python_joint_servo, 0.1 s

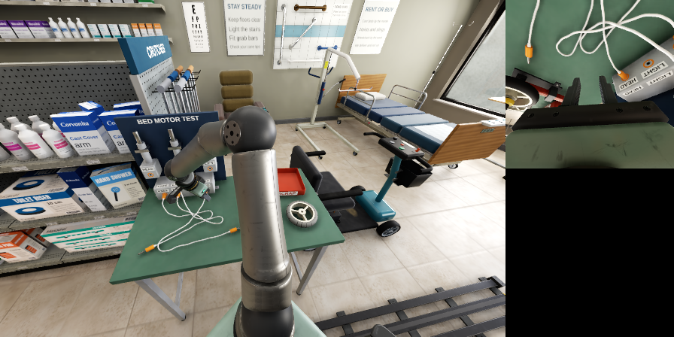R joints 43 28 46 114 -53 54 112, 510 -125 133, 8 -35 -93, 98 21 1, 33. Torso joints 531. Base. Camera -7 89 704, 55 -55 -62, -71 -71 0
arm.servo_j([0.751, 0.494, 0.797, 1.986, -0.927, 0.935, 1.954])
arm.gripper.move(0.033)
torso.move(0.531)
base.move(0.000, 0.000, 0.000)

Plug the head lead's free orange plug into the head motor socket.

arm.servo_j([0.737, 0.472, 0.745, 2.088, -0.926, 0.933, 2.199])
